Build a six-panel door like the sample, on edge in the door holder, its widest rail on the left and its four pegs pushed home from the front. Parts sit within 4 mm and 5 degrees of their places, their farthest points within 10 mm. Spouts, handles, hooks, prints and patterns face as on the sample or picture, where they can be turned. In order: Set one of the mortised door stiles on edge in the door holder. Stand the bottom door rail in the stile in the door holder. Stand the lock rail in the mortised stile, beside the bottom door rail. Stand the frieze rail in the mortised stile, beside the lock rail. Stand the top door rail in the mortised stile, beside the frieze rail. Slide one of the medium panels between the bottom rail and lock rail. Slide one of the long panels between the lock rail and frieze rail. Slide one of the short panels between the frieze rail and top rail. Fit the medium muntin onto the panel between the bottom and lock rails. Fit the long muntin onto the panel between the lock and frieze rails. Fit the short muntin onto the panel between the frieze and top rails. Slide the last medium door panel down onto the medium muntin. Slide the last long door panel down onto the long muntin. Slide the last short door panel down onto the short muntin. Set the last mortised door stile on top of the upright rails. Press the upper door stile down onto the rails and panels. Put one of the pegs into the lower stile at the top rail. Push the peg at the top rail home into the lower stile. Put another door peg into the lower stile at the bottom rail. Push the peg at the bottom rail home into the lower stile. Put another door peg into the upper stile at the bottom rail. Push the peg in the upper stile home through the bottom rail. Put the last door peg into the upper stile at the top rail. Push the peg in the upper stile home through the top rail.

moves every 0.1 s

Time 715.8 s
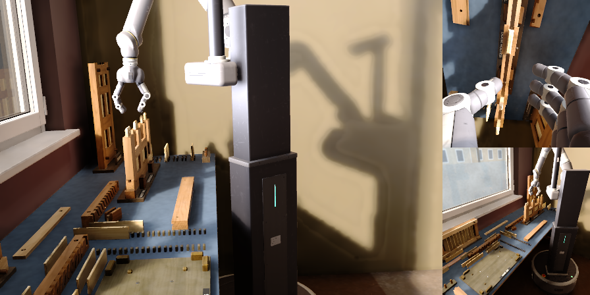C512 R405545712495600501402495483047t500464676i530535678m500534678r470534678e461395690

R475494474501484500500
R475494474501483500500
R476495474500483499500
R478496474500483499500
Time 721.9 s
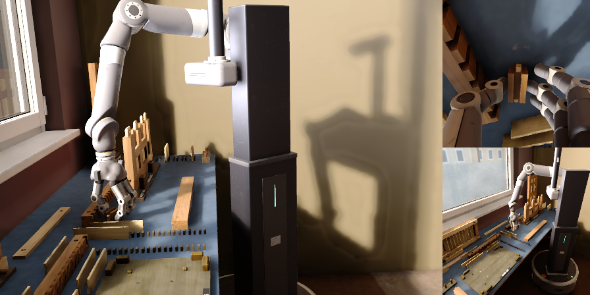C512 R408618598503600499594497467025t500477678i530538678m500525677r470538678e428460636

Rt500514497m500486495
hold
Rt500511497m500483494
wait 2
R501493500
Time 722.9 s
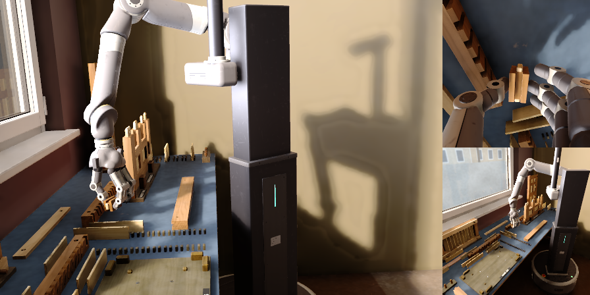C512 R407605599503600499594497465025t500479679i530538678m500527677r470538678e429449640

R482462525500513500500
R477465531501516500500
R476466533501516500500
R477467533501517499500e504476525
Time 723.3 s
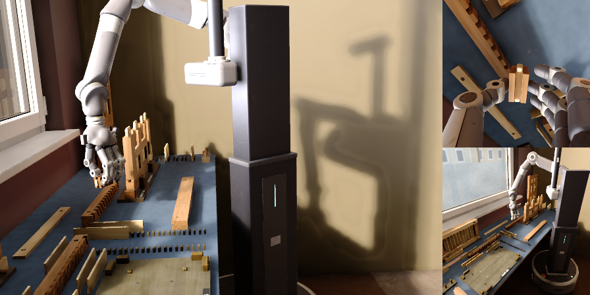C512 R397589611502600499584498445025t500479679i530538678m500527677r470538678e429436652

R478468534501518499500
R479469534501518500500
R482471535501518500500
R485473535500518500500
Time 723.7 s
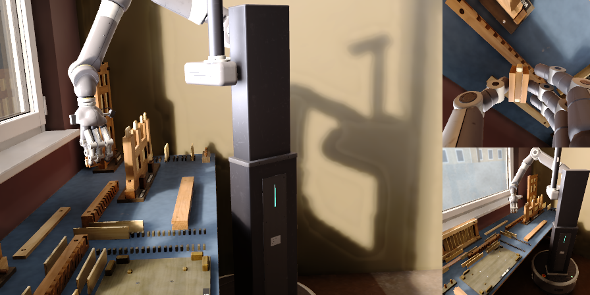C512 R387575626502600499565498424025t500479679i530538678m500527677r470538678e432426663

R488475534500518500500
R490477534501518500500
R492479534501518500500
R494480534501518500500
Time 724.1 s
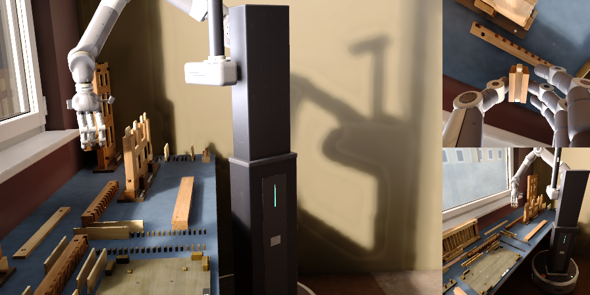C512 R382564641501600499541498409025t500479679i530538678m500527677r470538678e436418671

R496481535501518500500
R497482535500518500500
R497483534500517500500
R497483534501517500500
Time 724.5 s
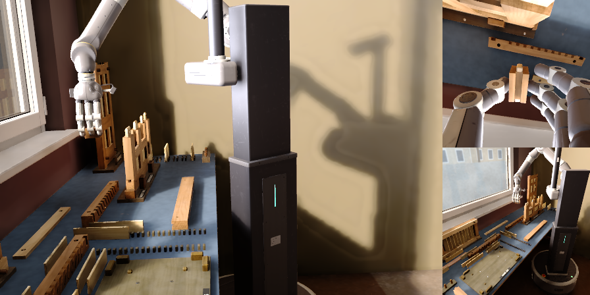C512 R380556657501600499514499401025t500479679i530538678m500527677r470538678e441412678

R499483534501518500500
R501485534500518500500e511489508
R501486535500518500500
R502486534501518500500
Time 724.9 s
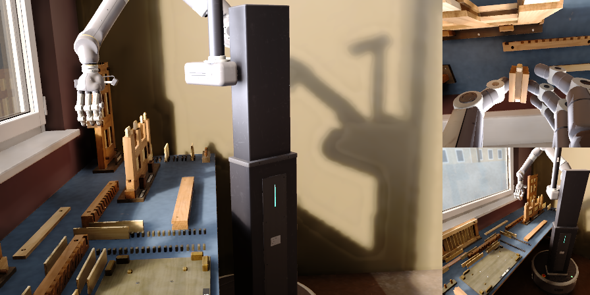C512 R379549672500600499486499401025t500479679i530538678m500527677r470538678e445407683

R503486534501518500500
R504488534500518500500
R505489535500518500500
R506489535500518500500
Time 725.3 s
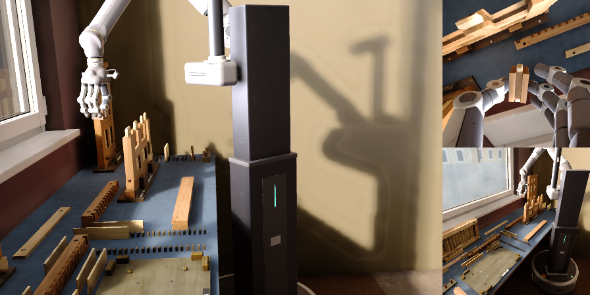C512 R380544688500600499459499409025t500479679i530538678m500527677r470538678e450404687

R507489534500518500500
R508491534500517500500
R508491534501517500500
R510492534501518500500
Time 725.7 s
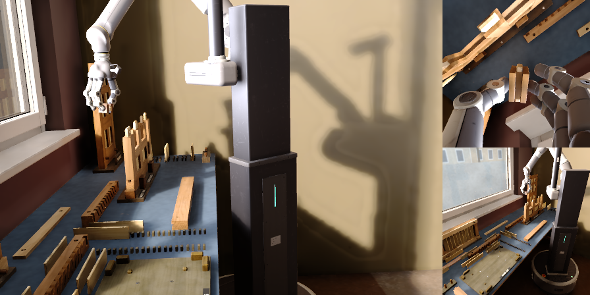C512 R383539703499600500435499424025t500479679i530538678m500527677r470538678e453401692

R512493533500518500500
R514495534500518501500
R516497535500518501500
R519499534500518500500
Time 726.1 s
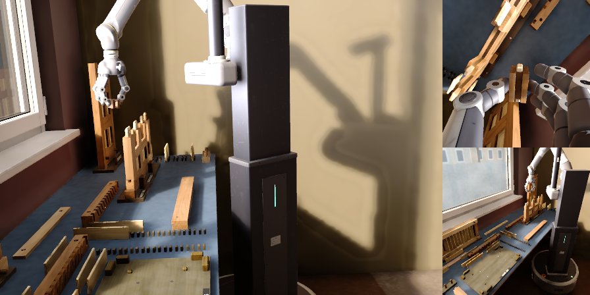C512 R389537719498600500416498445025t500479679i530538678m500527677r470538678e457399696

R521501534500517500500
R524503534500518500500
R527505534500518500500
R529506534500518500500e506499509
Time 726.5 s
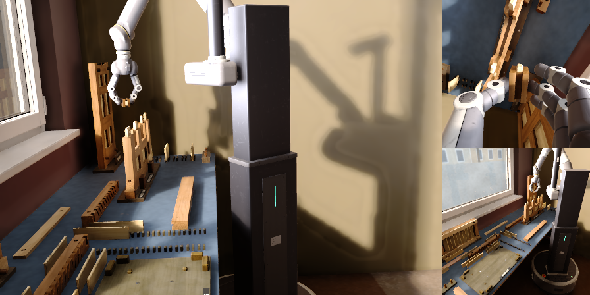C512 R399538734498600500404498471025t500479679i530538678m500527677r470538678e460398701

R529507533500517501500e505500510
R526510530500516501500
R522513526500514500500
R514515516500508500500
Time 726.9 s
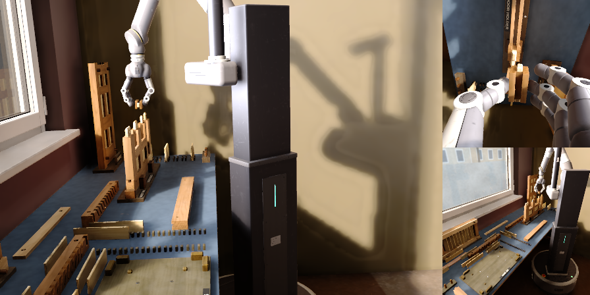C512 R410543748497600500400497495025t500479679i530538678m500527677r470538678e462399707

R506515506500503500500
R501509501
hold
hold
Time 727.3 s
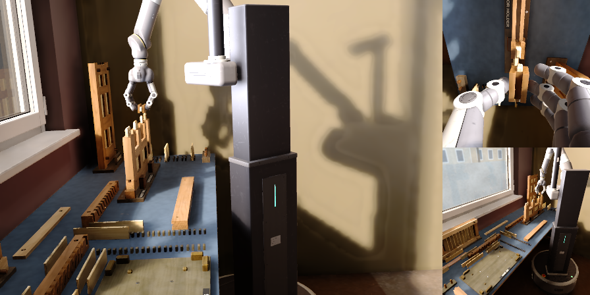C512 R411547750497600500400497498025t500479679i530538678m500527677r470538678e460401709

hold
R500502499500500498500
R500504499500501496500
R499506500500501495500
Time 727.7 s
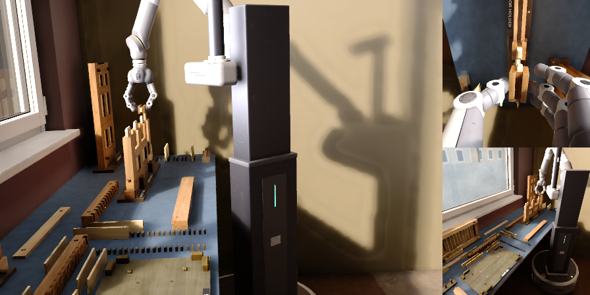C512 R411548750501600500400501499025t500479679i530538678m500527677r470538678e458402708

R500506500499500495500
R501509499499500496500
R500511500500500497500
R500511500
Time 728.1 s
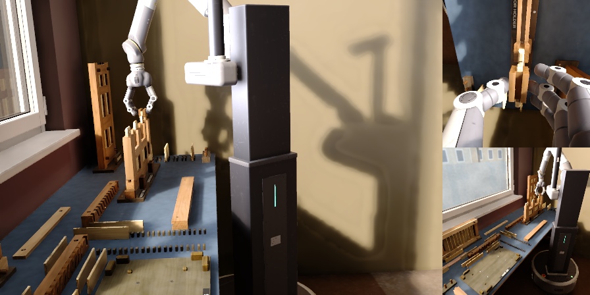C512 R412553750507600500400507499025t500479679i530538678m500527677r470538678e454407708

R499510500
R500509499
R501508500
R500505500
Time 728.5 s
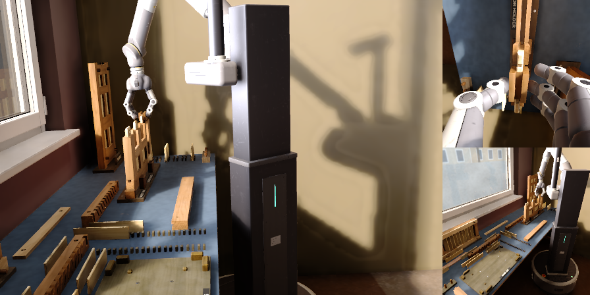C512 R412556750507600500400507499024t500479679i530538678m500527677r470538678e452409709

R500502500
hold
hold
R501503500
R500505500
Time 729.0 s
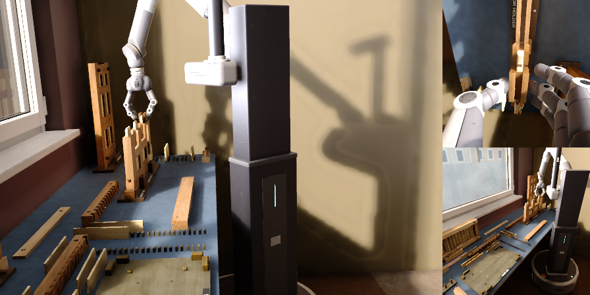C512 R412557749507600500400507499024t500479679i530538678m500527677r470538678e451409710

R500506500
R500506500
R501508500
R500510500
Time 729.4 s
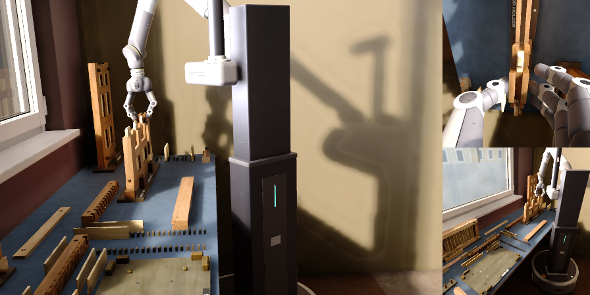C512 R412558749507600500400507499024t500479679i530538678m500526677r470538678e451410710

hold
R501508500
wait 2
Rt500490499m500507500
Rt500493497m500506499
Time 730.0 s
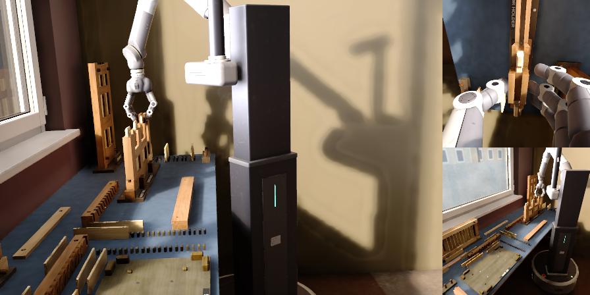C512 R411558749506600500400506499025t500477679i530538678m500526676r470538678e451410710

Rt500493497m500506499
Rt500489499m500508500
Rt500493500m500509502
Rt500497500m500507502
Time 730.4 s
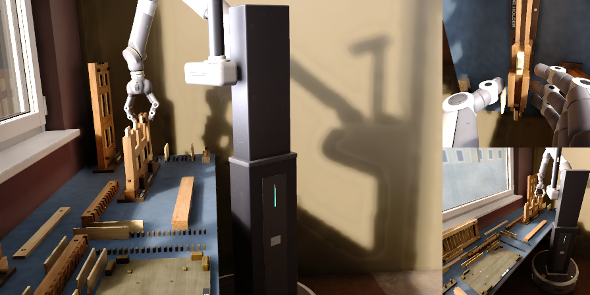C512 R412560749507600500400507499045t500467677i530538678m500535676r470538678e450411711

Rt500501500m500503502
Rt500502499
Rm500500501
Rt500502500
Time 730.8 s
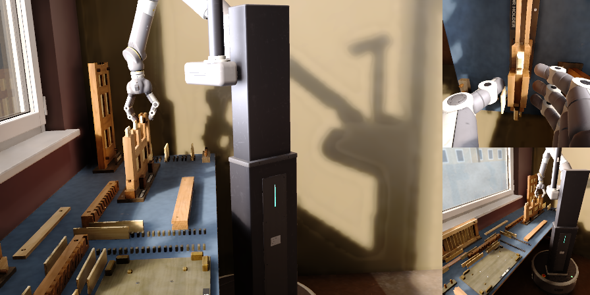C512 R412560749507600500400507499047t500468676i530538678m500539678r470538678e450411711

Rt500501500
hold
R500498500
R500491500
R501484500500500501500
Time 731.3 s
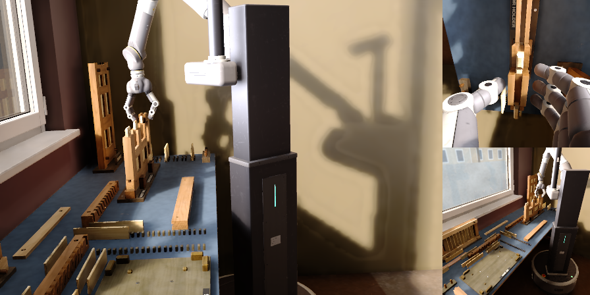C512 R411559749507600500400507499047t500469676i530538678m500539678r470538678e451410710

R500481500500500506500
R500483499501500510500
R500487499501500510500
R500492499500500507500
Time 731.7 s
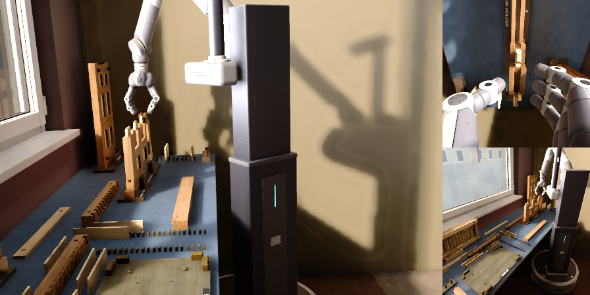C512 R411551749495600501400495499047t500469676i530538678m500539678r470538678e459403711

R499497499
R499499500
hold
hold
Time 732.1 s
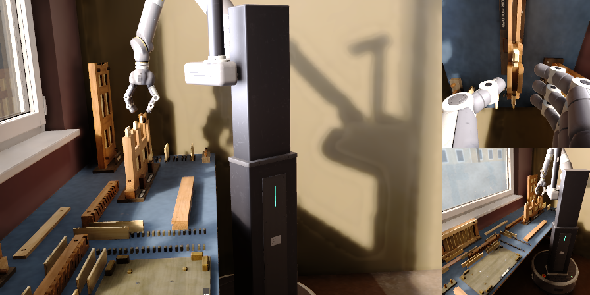C512 R411550749492600500400492499047t500469676i530538678m500539678r470538678e461402712

Rt500511500i500502500m500492500r500502500
Rm500494502
Rt500512500i500502500m500494501
Rt500513499m500493501
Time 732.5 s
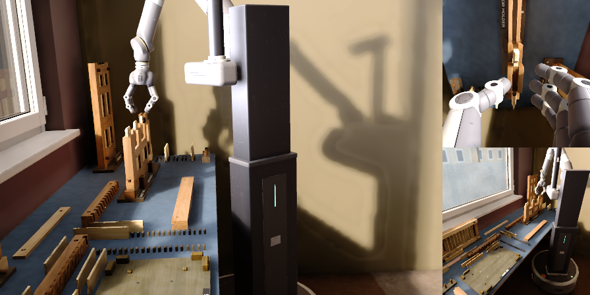C512 R411550749492600500400492499030t500480676i530540678m500533679r470540678e461402712

Rt500511499m500491500
Rm500491499
Rm500490499
Rm500490499
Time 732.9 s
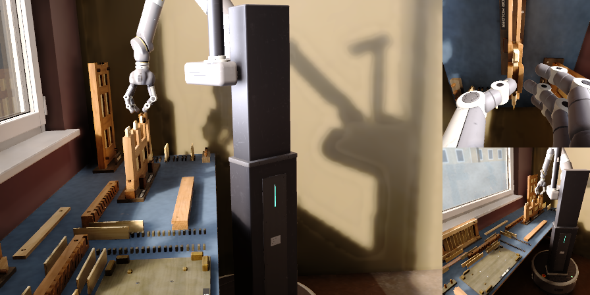C512 R411550749492600500400492499010t500489675i530540678m500522678r470540678e461402712

Rm500491499
Rm500491498
Rm500490498
Rm500491498
